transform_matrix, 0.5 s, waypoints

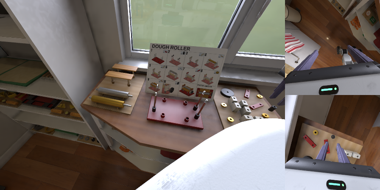R 122 -815 958, -9 -14 -99, -87 49 1, 36. L 359 340 1063, 0 0 -100, 13 -99 0, 128. Head -30 45. Camera 140 -40 1362, 61 -35 -71, -50 -87 0
right matrix: -0.478 -0.874 -0.087 0.122 -0.863 0.486 -0.137 -0.815 0.162 0.009 -0.987 0.958; gripper: 0.036
left matrix: 0.992 0.130 0.000 0.359 0.130 -0.992 -0.001 0.340 0.000 0.001 -1.000 1.063; gripper: 0.128
head: -0.522 0.785

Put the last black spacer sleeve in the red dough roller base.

right matrix: -0.484 -0.871 -0.083 0.110 -0.858 0.491 -0.148 -0.842 0.170 0.000 -0.985 0.925
left matrix: 0.992 0.129 -0.001 0.360 0.129 -0.992 0.000 0.340 -0.001 0.000 -1.000 1.063
head: -0.520 0.785
